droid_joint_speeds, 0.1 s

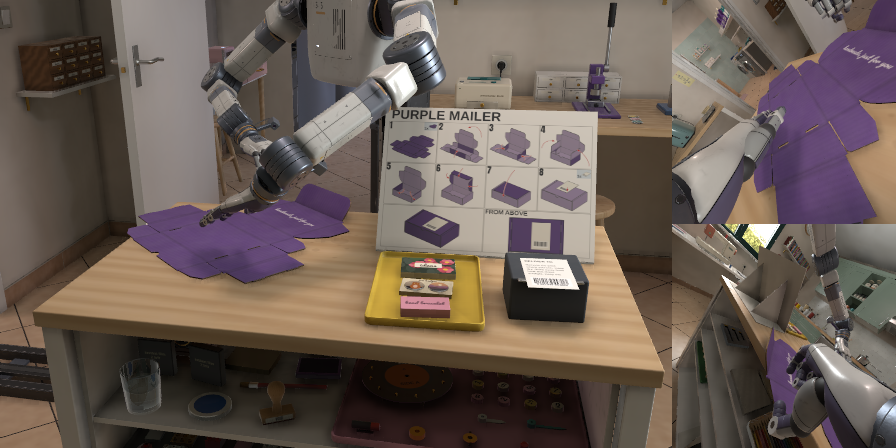R joints 32 43 -75 115 81 -28 -45, 326 30 38, 1 44 -90, 2 90 44, 26, tips 16 18 106, 16 75 107, 6 44 75, -10 40 66, -21 39 60. L joints 74 50 -103 55 144 -59 -101, 595 345 41, 7 -8 -99, -15 98 -9, 30, tips 57 -103 75, 27 -143 97, 4 -153 102, -18 -145 97, -39 -120 89. Torso joints 738. Base. Camera 1211 1448 541, -56 -75 -34, -80 60 -1

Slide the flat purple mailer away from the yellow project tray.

[0.00, 0.00, 0.00, 0.00, 0.00, 0.00, 0.00, 0.73, 0.000, 0.000, 0.000, 0.000, 0.000, 0.000, 0.000, 0.000, 0.000, 0.000, 0.000, 0.000, 0.000, 0.000, 0.000, 0.00, 0.00, 0.00, 0.00, 0.00, 0.00, 0.00, 0.40, -0.027, 0.296, 0.181, -0.017, 0.125, 0.086, 0.000, 0.122, 0.082, 0.011, 0.097, 0.078, 0.020, 0.027, 0.032, 0.000, 0.000, 0.000, 0.00]
